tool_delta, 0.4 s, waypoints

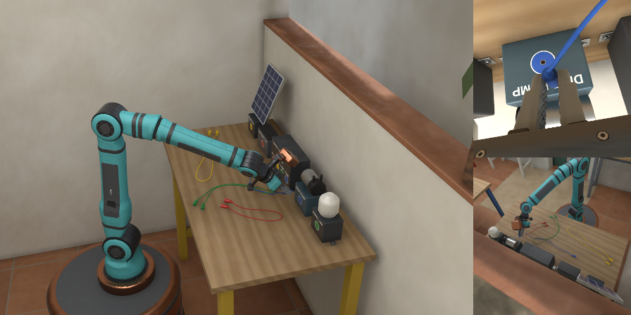R 199 1153 1644, 67 71 22, -30 -1 95, 13. Camera 1248, 0 52 85, 100 0 0

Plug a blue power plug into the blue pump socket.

R502487501502500501487
